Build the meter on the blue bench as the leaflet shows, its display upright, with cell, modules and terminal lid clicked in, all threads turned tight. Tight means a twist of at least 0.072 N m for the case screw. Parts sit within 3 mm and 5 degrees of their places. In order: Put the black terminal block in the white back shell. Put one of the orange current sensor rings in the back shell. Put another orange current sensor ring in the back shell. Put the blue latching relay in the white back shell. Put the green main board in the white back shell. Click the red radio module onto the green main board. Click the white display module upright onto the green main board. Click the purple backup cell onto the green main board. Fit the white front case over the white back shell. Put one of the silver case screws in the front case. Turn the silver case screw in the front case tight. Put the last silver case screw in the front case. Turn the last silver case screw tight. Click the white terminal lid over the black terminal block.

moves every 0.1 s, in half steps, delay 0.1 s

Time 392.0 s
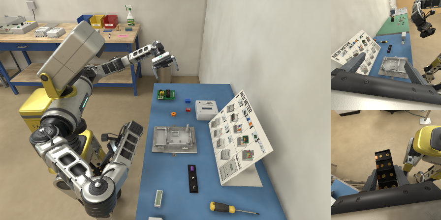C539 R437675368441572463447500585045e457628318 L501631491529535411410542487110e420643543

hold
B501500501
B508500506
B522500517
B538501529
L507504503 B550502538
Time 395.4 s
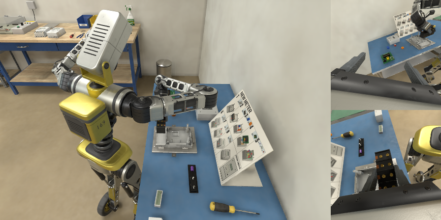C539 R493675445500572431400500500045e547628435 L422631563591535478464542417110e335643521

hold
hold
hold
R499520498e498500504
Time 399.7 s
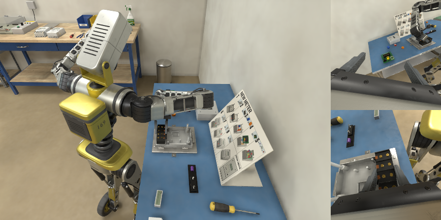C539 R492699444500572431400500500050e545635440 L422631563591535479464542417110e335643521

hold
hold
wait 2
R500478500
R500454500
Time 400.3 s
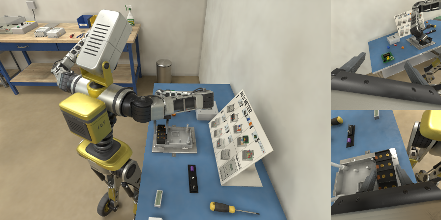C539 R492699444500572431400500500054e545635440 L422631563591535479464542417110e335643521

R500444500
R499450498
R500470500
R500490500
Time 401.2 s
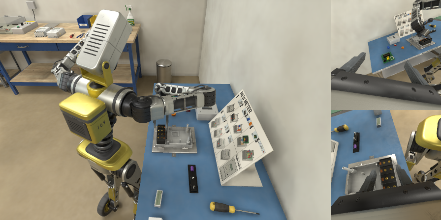C539 R492688444500572431400500500054e546630437 L422631563591535478464542417110e335643521

L504500500 B500500458
R502500499 B500500446
B500500437
B500500430
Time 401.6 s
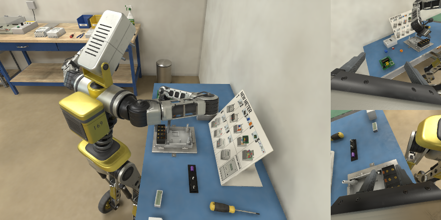C539 R494688434491572431401500514054e547630423 L441631562587535466453542422110e347643531

R499500498 L502500499 B500500426
B500500425
B500500428
B500500434
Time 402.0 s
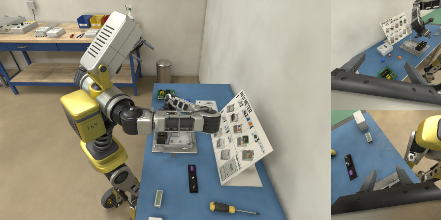C539 R494688418476572435406500535054e543630396 L471631554578535448437542435110e372643544

B500500442
L498500501 B500500453
R501500502 B500500465
L497500502 B500500480
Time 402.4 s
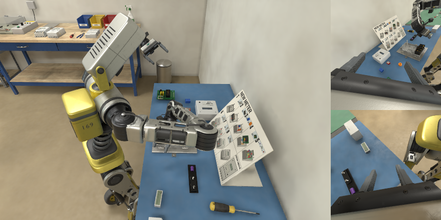C539 R492688406466572440413500550054e536630375 L491631544568536436427542446110e393643551

B497500493
L497500502 B487500500
B474500501
B466500500
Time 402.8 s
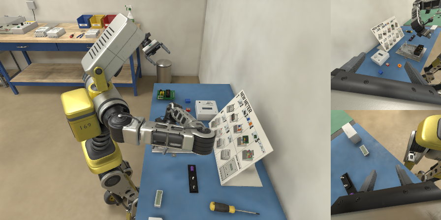C539 R489688403464572440414500552054e533630370 L491632542567536434426542447110e396643551

B471500499
B486500499
hold
hold
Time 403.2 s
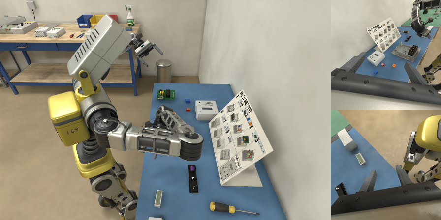C539 R480688398465572441414500552054e523630365 L481631536567535435426542447110e386643545

hold
hold
hold
R501500502
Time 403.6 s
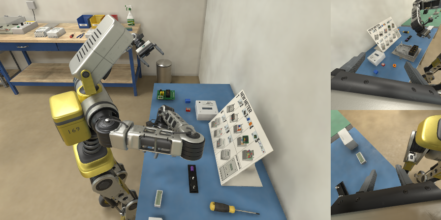C539 R481688398464572441414500552054e523630365 L482631537567535435426542447110e387643546

hold
hold
hold
R514502492500516500500
R528502481499534498500
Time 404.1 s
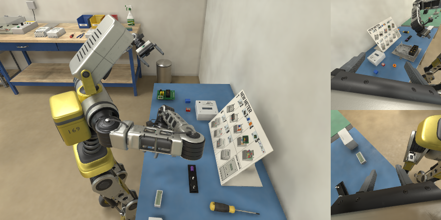C539 R481688398464572441415500552054e523630365 L482631537567535435426542447110e387643546

R540502474501548497500
R546502472501556497500
R548504471501558497500
R550504470499558498500
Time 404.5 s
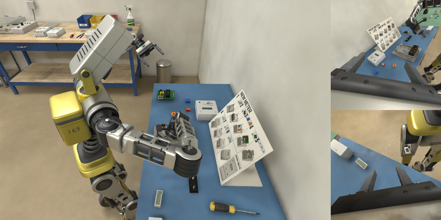C539 R490688393446573458440501580054e519629349 L482631537567535435426542447110e387643546

R551504472499558498500
R553504473500558496500
R553504473500556496500
R553504473498556497500
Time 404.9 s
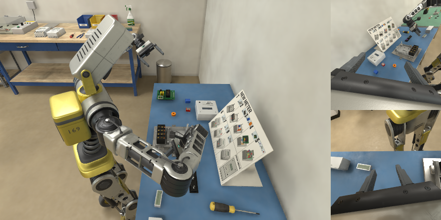C539 R501689387435574484479502598054e510629333 L482631537567535435426542447110e387643546

R553504473499558498500
R555504471499558498500
R556504473500558496500
R558504472498558497500
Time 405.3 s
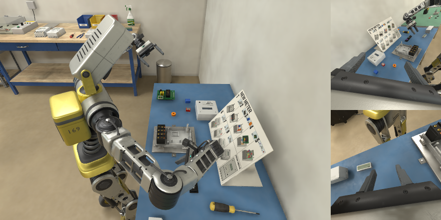C539 R513690381435575512522503598054e502629324 L482631537567535435426542447110e387643546

R560504471499558498500
R560504471499556498500
R561504473498556497500
R562502472498558497500
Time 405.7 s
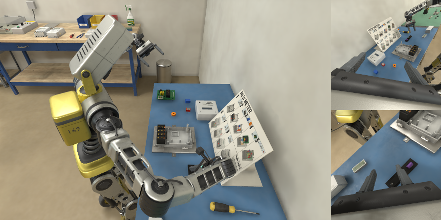C539 R526691374447576537561503579054e496629319 L482631537567535435426542447110e387643546

R563502469499558498500
R562504467499558498500
R562504467497558499500
R564504466497558499500
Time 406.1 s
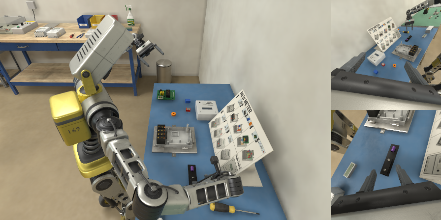C539 R539691368468577555589503546054e491629316 L482631537567535435426542447110e387643546

R565504465497558499500
R564504464498558497500
R564504464496558498500
R563502462497558499500
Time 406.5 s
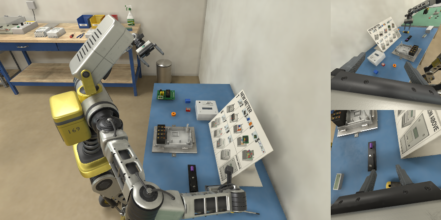C539 R553692360495578562600503505054e489628314 L482631537567535435426542447110e387643546

R563502462497558499500
R564504459497558499500
R564504459497558499500e496506498
R564504459497558499500
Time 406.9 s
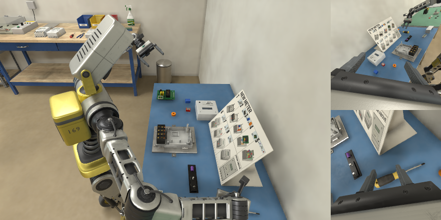C539 R567693352520580557593503463054e487628313 L482631537567535435426542447110e387643546

R563502457497558499500
R562502456497558499500
R560504457498558501500
R562504456498560501500
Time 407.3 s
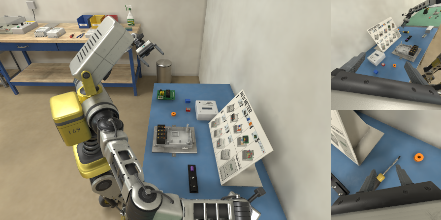C539 R580693342542581542569502427054e488629313 L482631537567535435426542447110e387644546

R560504457497560502500
R559504455496558500500e529500517
R556502457497556499500e532498523
R551502460498552501500e536498525
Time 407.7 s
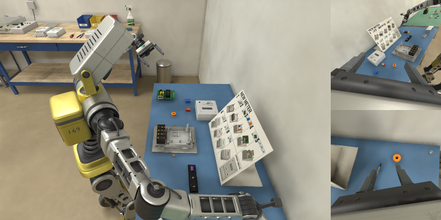C539 R593694333555581519532501405054e493629317 L482631537567535435426542447110e387644546

R537504468498540501500e530502522
R525502480498526501500e524500516
R512500488498514501500
R506498494
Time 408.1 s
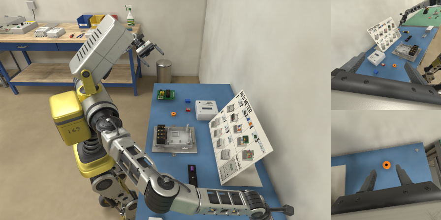C539 R600695327557582504507501400054e499629322 L482631537567535435426542447110e386643546

R501502497500502500500
hold
hold
R500500500
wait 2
R512518504
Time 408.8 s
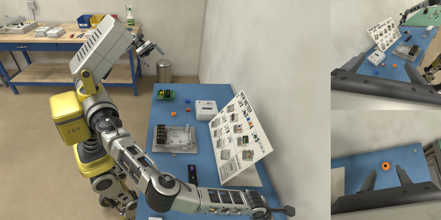C539 R601695327557582503505500400054e500629322 L482631537567535435426542447110e387643546

R525538506
R530550508497500499500
R528550504
R520542502
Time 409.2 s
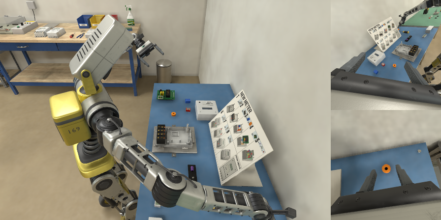C539 R605701328557582503505500400054e505632328 L483631537567535435426542447110e387643546

R512532500
R505518501
R503508501
R500502500
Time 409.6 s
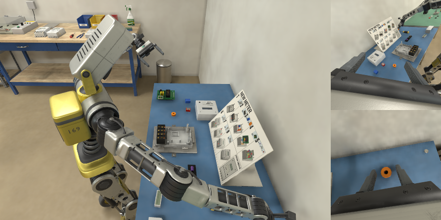C539 R608708328557582502505500400054e509637334 L482631537567535435426542447110e387643546

hold
hold
hold
R500500500500500500460
R500500500500500500460
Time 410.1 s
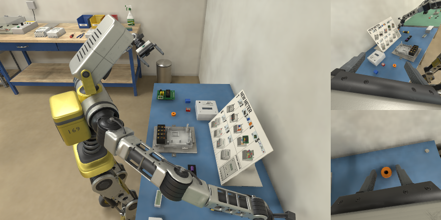C539 R608709328558582502505499400054e509637334 L482631537567535435426542447110e387643546

R500500500500500500460
R500500500500500500490
R500500500500500500490
R500500500500500500490
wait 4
R500468500500496500500
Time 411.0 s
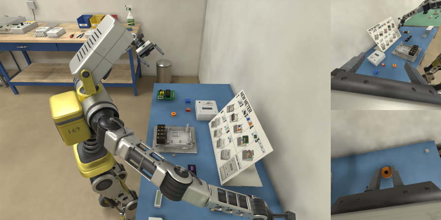C539 R608709328558582502505499400028e509637334 L482631537567535435426542447110e387643546

R499436503500492500500
R488414512500488500500
R473414525500480500500
R451434546501472502500
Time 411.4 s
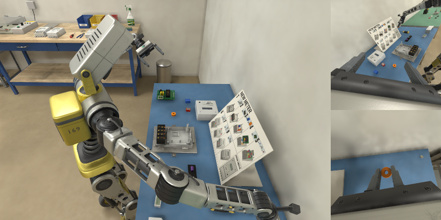C539 R606695330557582506512499401028e506632329 L482631537567535435426542447110e387643546

R431462565501468502500
R422484575500466500500
R416496578500466500500
R415500579503466501500
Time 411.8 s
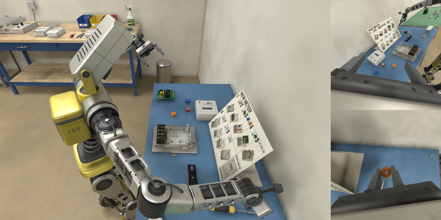C539 R592688343554582519534498406028e494628318 L482631537567535434426542447110e387643546

R415502579501466502500
R416502578501466502500
R416502578501468502500e466506483
R414504578501468502500e470508485 Le502506499
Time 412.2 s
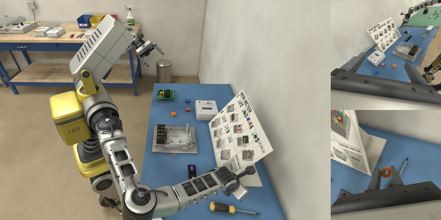C539 R574687360548582531556499417028e485628312 L482631537567535435426542447110e387643546

R414502578501466502500e475506489
R414500578501466502500
R413504576501466502500
R415502577501466502500
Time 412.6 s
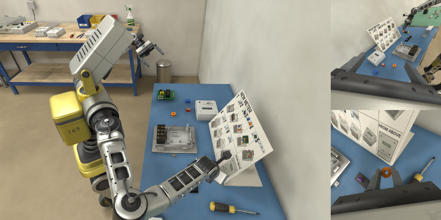C539 R555688376539582542574499433028e479629309 L482631537567535435426542447110e387644546

R415502577501468502500
R414502575501468502500
R414502575500468500500
R414500575500468500500
